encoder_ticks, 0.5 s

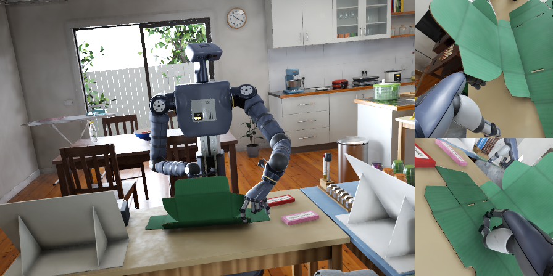R joints -4 12 -42 108 -7 -50 19, 402 16 -3, 17 11 -98, 86 47 20, 0, tips 33 78 94, 29 110 121, 5 41 64, -10 37 59, -22 38 55. L joints 44 25 -33 61 69 -72 -56, 627 197 75, 0 1 -100, -41 91 1, 88, tips 15 5 125, 24 -99 126, 6 -99 125, -10 -40 66, -22 -39 60. Torso joints 751. Base. Camera 1851 113 659, -98 -6 -21, -4 99 -9
2004,2187,1569,3282,1963,1474,2269,0,33,78,94,29,110,121,5,41,64,-10,37,59,-22,38,55,2554,2332,1675,2745,2832,1230,1409,88,15,5,125,24,-99,126,6,-99,125,-10,-40,66,-22,-39,60,751,0,0,2048

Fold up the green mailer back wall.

2014,2182,1565,3263,1972,1444,2261,0,33,78,94,27,89,127,5,40,65,-10,37,58,-22,37,55,2525,2301,1645,2758,2845,1215,1324,89,15,4,124,24,-99,125,6,-99,125,-10,-40,66,-22,-39,60,750,0,0,2048
